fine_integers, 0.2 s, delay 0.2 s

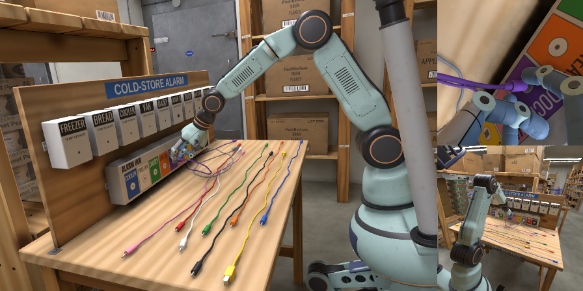R 604 50 69, 58 2 -81, 81 2 58, 34, tips 0 28 102, 20 11 146, -20 11 146. Base. Camera 103 909 371, 37 -89 -26, -93 -36 -8
60415,4989,6909,18423,18962,6052,3372,0,2841,10208,2037,1142,14610,-2005,1088,14636,0,0,0

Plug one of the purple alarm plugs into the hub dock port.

59005,5064,6711,18505,18836,6028,3339,0,2869,10175,2019,1142,14614,-2029,1069,14618,14,0,1
